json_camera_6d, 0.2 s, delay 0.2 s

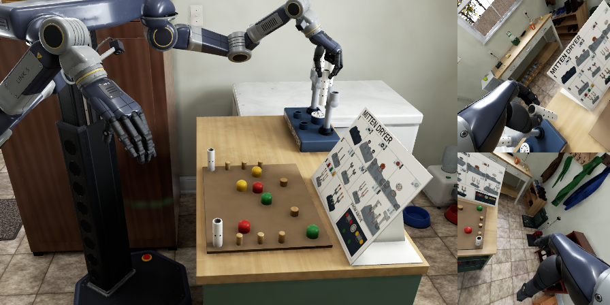R -204 -14 827, -1 88 48, 86 26 -45, 96, tips 15 -12 123, 21 106 124, 4 106 125, -13 107 122, -28 104 102. L 321 -260 1354, -1 87 48, -96 -15 25, 17, tips 15 -30 125, 24 -62 125, 6 -62 125, -10 -43 56, -22 -42 51. Base. Camera 756, 1 -88 -48
{"right": {"position": [-0.204, -0.014, 0.827], "rotation": [0.518, -0.407, 0.752, 0.855, 0.257, -0.450], "gripper": 0.096, "thumb": [0.015, -0.012, 0.123], "index": [0.021, 0.106, 0.124], "middle": [0.004, 0.106, 0.125], "ring": [-0.013, 0.107, 0.122], "little": [-0.028, 0.104, 0.102]}, "left": {"position": [0.321, -0.260, 1.354], "rotation": [-0.289, 0.462, -0.839, -0.957, -0.147, 0.249], "gripper": 0.017, "thumb": [0.015, -0.030, 0.125], "index": [0.024, -0.062, 0.125], "middle": [0.006, -0.062, 0.125], "ring": [-0.010, -0.043, 0.056], "little": [-0.022, -0.042, 0.051]}, "base": [0.000, 0.000, 0.000]}

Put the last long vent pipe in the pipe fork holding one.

{"right": {"position": [-0.204, -0.014, 0.827], "rotation": [0.518, -0.408, 0.752, 0.855, 0.257, -0.450], "gripper": 0.096, "thumb": [0.015, -0.012, 0.123], "index": [0.021, 0.106, 0.124], "middle": [0.004, 0.106, 0.125], "ring": [-0.013, 0.107, 0.122], "little": [-0.028, 0.104, 0.102]}, "left": {"position": [0.372, -0.317, 1.415], "rotation": [-0.273, 0.460, -0.845, -0.962, -0.134, 0.238], "gripper": 0.002, "thumb": [0.016, -0.045, 0.121], "index": [0.023, -0.056, 0.123], "middle": [0.006, -0.055, 0.122], "ring": [-0.010, -0.043, 0.056], "little": [-0.021, -0.041, 0.051]}, "base": [0.000, 0.000, 0.000]}
